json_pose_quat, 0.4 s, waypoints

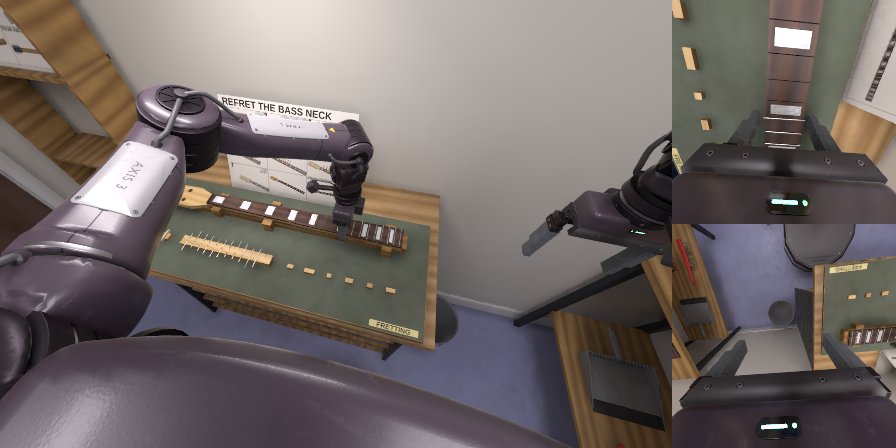R 420 -293 304, 0 0 -100, 0 100 0, 110. L 544 107 72, 0 0 -100, 100 2 0, 68. Base. Head 16 54. Camera 127 18 676, 56 16 -82, 27 -96 0
{"right": {"position": [0.420, -0.293, 0.304], "rotation": [0.001, 0.000, -1.000, -0.001], "gripper": 0.110}, "left": {"position": [0.544, 0.107, 0.072], "rotation": [0.000, -0.702, -0.712, -0.001], "gripper": 0.068}, "base": [0.000, 0.000, 0.000], "head": [0.272, 0.950]}

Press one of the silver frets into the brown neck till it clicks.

{"left": {"position": [0.545, 0.108, 0.079], "rotation": [0.000, -0.701, -0.713, -0.001], "gripper": 0.028}}
